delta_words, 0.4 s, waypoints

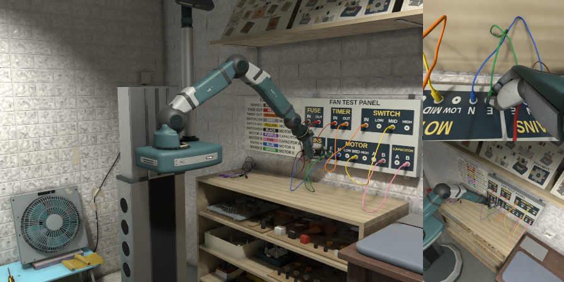R 525 296 1697, 97 22 13, -25 93 27, 0, tips 17 37 124, 17 57 126, 6 45 63. Base. Camera 457, 0 14 99, 100 1 0

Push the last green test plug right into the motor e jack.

R left 1 up 1 near 2 cw 1t499505498i501495497m500499503 B500500501
